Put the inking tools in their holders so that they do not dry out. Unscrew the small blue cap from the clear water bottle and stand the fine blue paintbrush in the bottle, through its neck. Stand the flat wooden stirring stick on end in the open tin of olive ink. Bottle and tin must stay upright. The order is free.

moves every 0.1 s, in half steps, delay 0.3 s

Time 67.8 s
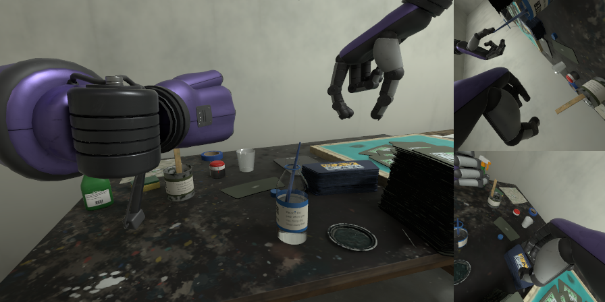C515 R586519406500600499438501579049t526544718i541620720m511620719r483570616l463568605e585434265 L471516395457501590410499457035t526461707i526375709m511424630r483429616l462431604e362490352

hold
hold
hold
hold
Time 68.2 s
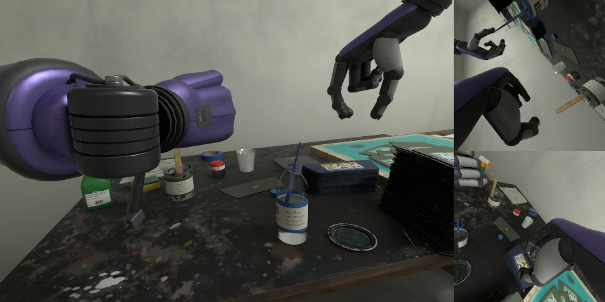C515 R586519406500600499438501579049t526544718i541620720m511620719r483570616l463568605e585434265 L471516395457501590410499457035t526461707i526375709m511424630r483429616l462431604e362490352

done
